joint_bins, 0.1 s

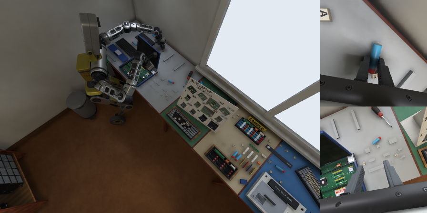R joints 109 45 -73 99 94 -94 32, 489 -169 313, 43 19 -88, 41 -91 0, 44. L joints 90 36 -108 48 104 -59 67, 642 332 18, 29 -9 -95, 80 -52 29, 17. Torso joints 290. Base. Camera 446 -934 1268, 4 41 -91, 99 -15 -2

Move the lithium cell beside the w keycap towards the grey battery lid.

128 128 128 128 128 128 128 101 129 129 128 129 128 127 128 34 128 128 128 128
